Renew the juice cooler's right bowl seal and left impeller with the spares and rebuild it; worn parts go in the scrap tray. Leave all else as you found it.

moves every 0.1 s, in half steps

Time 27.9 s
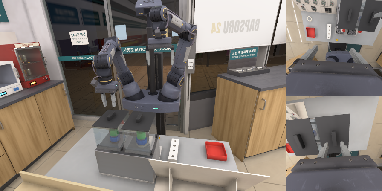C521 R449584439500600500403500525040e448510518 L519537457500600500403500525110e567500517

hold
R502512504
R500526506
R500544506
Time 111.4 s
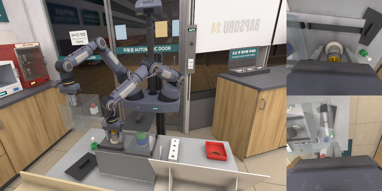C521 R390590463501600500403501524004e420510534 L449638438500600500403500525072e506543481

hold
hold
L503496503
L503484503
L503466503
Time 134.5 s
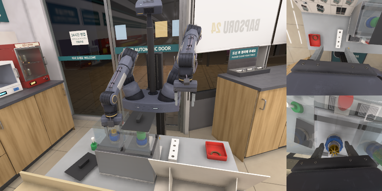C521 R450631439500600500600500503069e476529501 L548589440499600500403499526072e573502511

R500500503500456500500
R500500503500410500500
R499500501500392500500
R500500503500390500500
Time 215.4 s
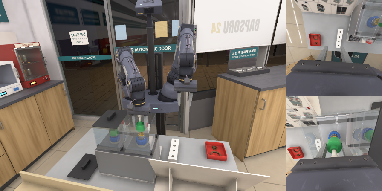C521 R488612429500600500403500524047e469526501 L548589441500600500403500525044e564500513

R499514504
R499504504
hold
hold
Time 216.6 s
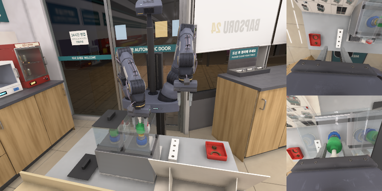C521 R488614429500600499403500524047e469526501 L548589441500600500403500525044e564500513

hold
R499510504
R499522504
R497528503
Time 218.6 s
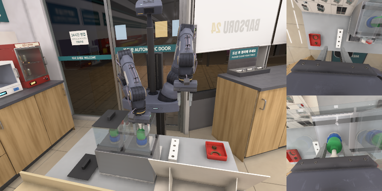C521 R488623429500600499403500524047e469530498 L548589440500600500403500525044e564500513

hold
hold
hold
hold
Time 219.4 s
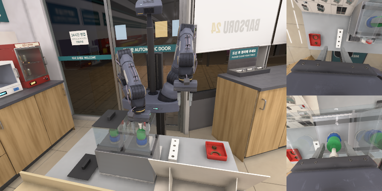C521 R488620429500600499403500524064e469528499 L548588441500600500403500525044e564500513

R499406504
R494394503
R483396504500500500476
R462414506
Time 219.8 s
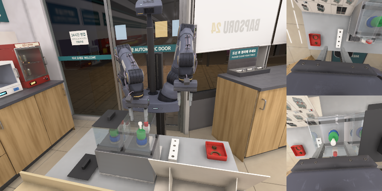C521 R487599429500600499403500524064e467522504 L548588441500600500403500525044e564500513

R439432507503500500500
R415452509
R400466511500500500500
R389476512
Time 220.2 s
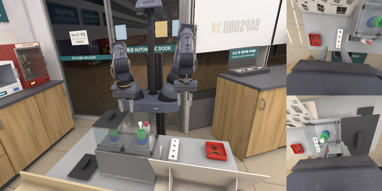C521 R470587430500600500403500524040e458517508 L548589441500600500403500525044e564500513

R391486511
R391494511
R389498512e459508495
R389502512
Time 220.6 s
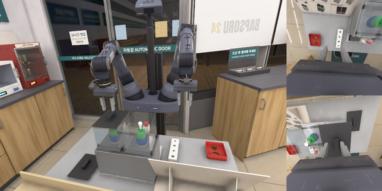C521 R447585431500600500403500524040e447516511 L548588441500600500403500525044e564500513

R389506512
R391518511
R397528511
R418534509
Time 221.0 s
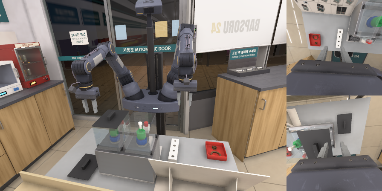C521 R424588433501600500403500524040e438517511 L548588441500600500403500525044e564500513

R437538507
R456558506
R468580506
R476598505
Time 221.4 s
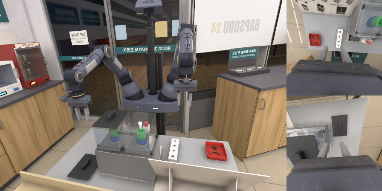C521 R413601433501600500403500524040e433522508 L548588441500600500403500525044e564500513

R478606504
R479608505
R479608505
R479606505
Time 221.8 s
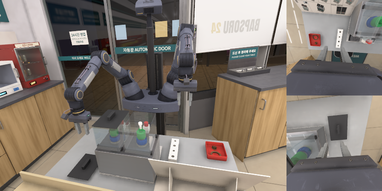C521 R408623434500600500403500524040e429530503 L548588441500600500403500525044e564500513

R479610505
R479610505
R480606504
R482596505
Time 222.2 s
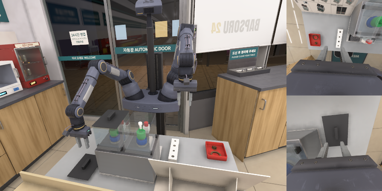C521 R403647434500600500403500524040e425543496 L548588441500600500403500525044e564500513

R483580504
R487558505
R494534503
R500514503
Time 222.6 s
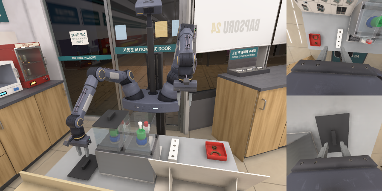C521 R401660434500600500403500524040e422552493 L548588441500600500403500525044e564500513

hold
hold
R500500503
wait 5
R503498503
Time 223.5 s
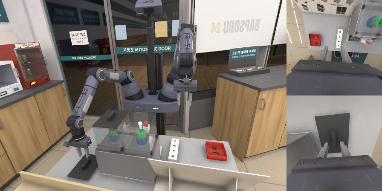C521 R400661434500600500403500524040e422552493 L548588441500600500403500525044e564500513

hold
hold
hold
R501510501
R501524501
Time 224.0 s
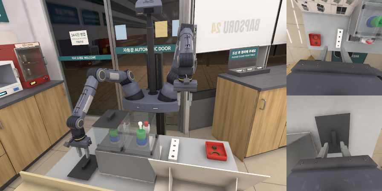C521 R401662434500600500403500524040e422553493 L548588441500600500403500525044e564500513

R503546500
R503558500
R503556503
R500544503
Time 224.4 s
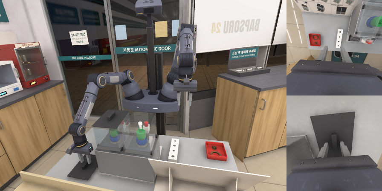C521 R401673434500600500403500524040e422561491 L548588441500600500403500525044e564500513

R500532503
R500520503
R500510503
hold
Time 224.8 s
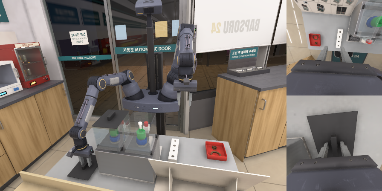C521 R401677434500600500403500524040e422565490 L548588441500600500403500525044e564500513

hold
R502498504500500500460
hold
hold
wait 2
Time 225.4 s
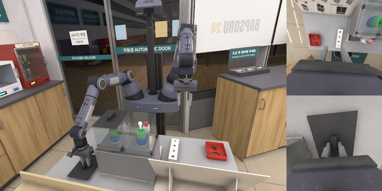C521 R401677434500600500403500524018e421565490 L548588441500600500403500525044e564500513

hold
hold
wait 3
R501484501
R503462503
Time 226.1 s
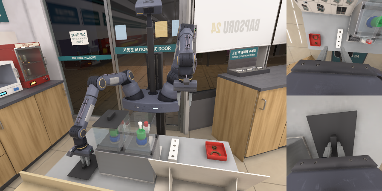C521 R401675434500600500403500524017e422565490 L548589441500600500403500525044e564500513

R504430501
R507406504
R510392501
R511392502
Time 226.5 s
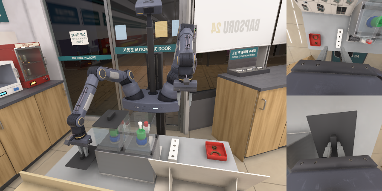C521 R403655434500600500403500524017e423550493 L548588441500600500403500525044e564500513

R513392501
R513392501
R511392502
R511390502
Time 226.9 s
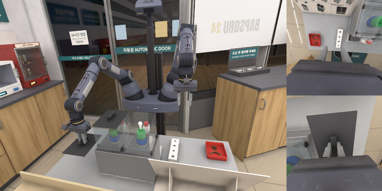C521 R405632433500600500403500524017e426536499 L548588441500600500403500525044e564500513

R513390504
R514392502
R513392501
R513390501
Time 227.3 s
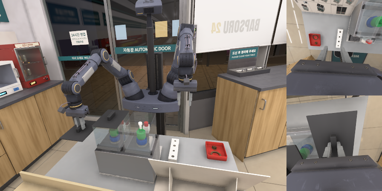C521 R408609433500600500403500524017e429526506 L548588441500600500403500525044e564500513

R514394502
R517398502
R528412502
R545428501
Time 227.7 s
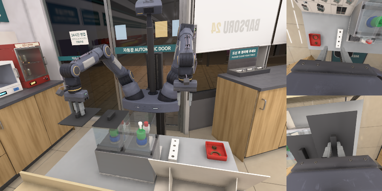C521 R412589433500600500403500524017e432520510 L548588441500600500403500525044e564500513

R569448499
R590462496
R605476496
R607488496e553498487
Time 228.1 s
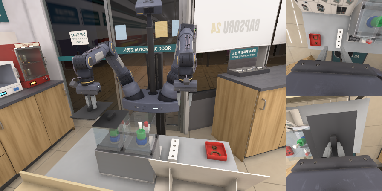C521 R432581432500600500403500524017e440516511 L548588441500600500403500525044e564500513

R609496497e553502484
R610498496
R607500496
R610502496500500500500
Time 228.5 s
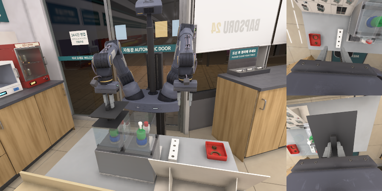C521 R455581430500600500403500524017e450515510 L548589441500600500403500525044e564500513

R609506497
R606514497
R602528496
R593540496
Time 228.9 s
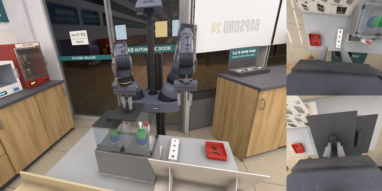C521 R477586429500600500403500524017e461518508 L548589441500600500403500525044e564500513

R578542498
R559534500
R535526503
R516520504
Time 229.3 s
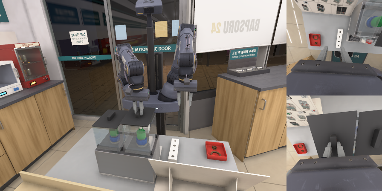C521 R488593429500600500403500524017e468521505 L548589441500600500403500525044e564500513

hold
R499502504
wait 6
R499500504
hold
hold
hold
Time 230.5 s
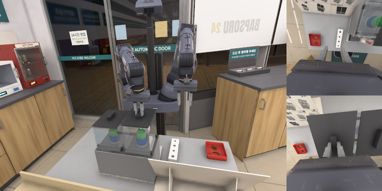C521 R488594429500600500403500524017e468521505 L548589441500600500403500525044e564500513

R497508506
R497516506
R496522504
R497522503
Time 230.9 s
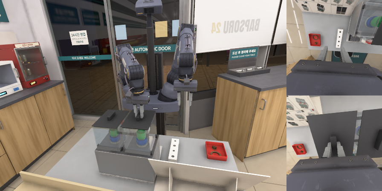C521 R488597429500600500403500524017e468522505 L548589441500600500403500525044e564500513

R499518504
R499514504
hold
hold
R499500504
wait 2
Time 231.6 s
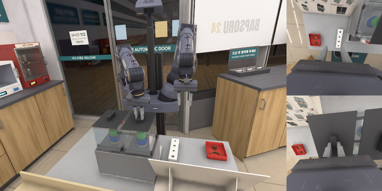C521 R488600429500600500403500524017e468522504 L548589441500600500403500525044e564500513

hold
hold
hold
hold
hold
R499500504500500500523
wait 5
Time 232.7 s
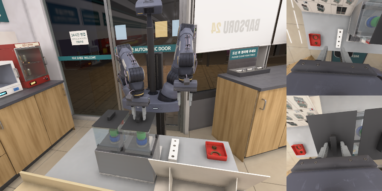C521 R488600429500600500403500524040e468522504 L548589441500600500403500525044e564500513

hold
R500492503
R500478503500500500540
R496468504499500501540
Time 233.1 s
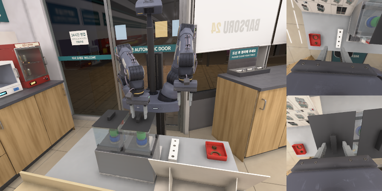C521 R488597429500600500403500524061e468522504 L548589441500600500403500525044e564500513

R493468507499500501540
R481464515500500500540
R463456526500500500527
R442458539
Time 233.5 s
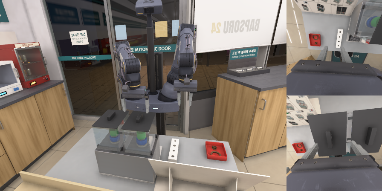C521 R483588432500600500403500524110e465518508 L548589441500600500403500525044e564500513

R427470550
R416486556
R409498560
R405504565500502500500
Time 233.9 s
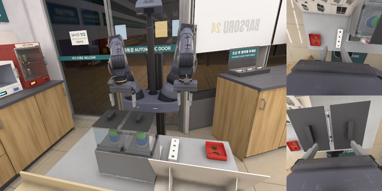C521 R464586444500600500403500525110e454508519 L548589441500600500403500525044e564500513

R403504563
R405504562
R406504563
R406504563
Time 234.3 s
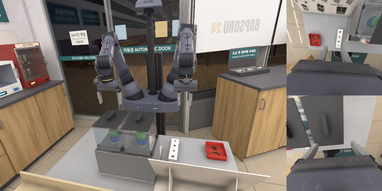C521 R444587456500600500403500525110e443503531 L548589441500600500403500525044e564500513

R403504563
R403504563
R408504562
R412504560
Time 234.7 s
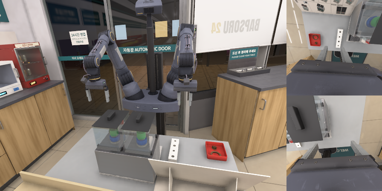C521 R424588469500600499403500525110e435501543 L548588441500600500403500525044e564500513

R421504553
R441504541
R460502529
R481500515
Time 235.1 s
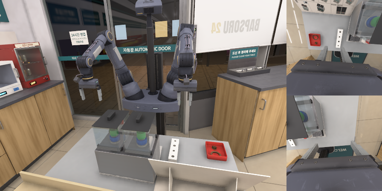C521 R412588476500600500403500525110e431500549 L548588441500600500403500525044e564500513

hold
hold
hold
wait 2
R504500501
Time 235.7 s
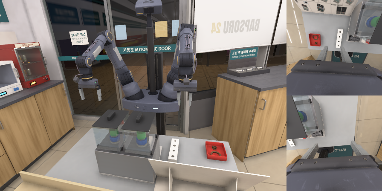C521 R412588476500600500403500525110e431500549 L548588441500600500403500525044e564500513

hold
hold
hold
hold
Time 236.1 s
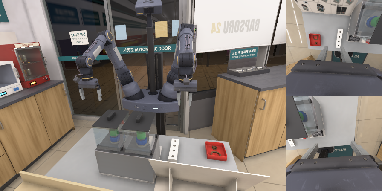C521 R412588476500600500403500525110e431500549 L548588441500600500403500525044e564500513

hold
hold
hold
hold
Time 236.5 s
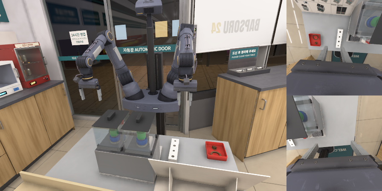C521 R412588476500600500403500525110e431500549 L548588441500600500403500525044e564500513

done
